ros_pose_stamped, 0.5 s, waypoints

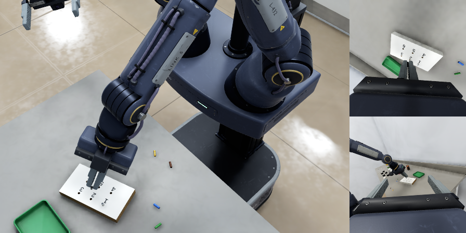R 410 -235 227, 53 84 -7, 82 -53 -20, 110. L 554 101 63, 45 -6 -89, -50 81 -31, 4. Camera 681 494 777, -41 -45 -79, -74 67 0
right_pose: {position: {x: 0.4100, y: -0.2350, z: 0.2274}, orientation: {x: -0.672, y: -0.289, z: -0.561, w: 0.387}}
right_gripper: {position: 0.1100}
left_pose: {position: {x: 0.5544, y: 0.1008, z: 0.0627}, orientation: {x: -0.290, y: 0.928, z: -0.101, w: 0.213}}
left_gripper: {position: 0.0039}

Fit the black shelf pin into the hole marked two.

right_pose: {position: {x: 0.4100, y: -0.2351, z: 0.2274}, orientation: {x: -0.672, y: -0.289, z: -0.562, w: 0.387}}
left_pose: {position: {x: 0.5634, y: 0.1047, z: 0.0507}, orientation: {x: -0.129, y: 0.960, z: -0.003, w: 0.248}}
left_gripper: {position: 0.0000}
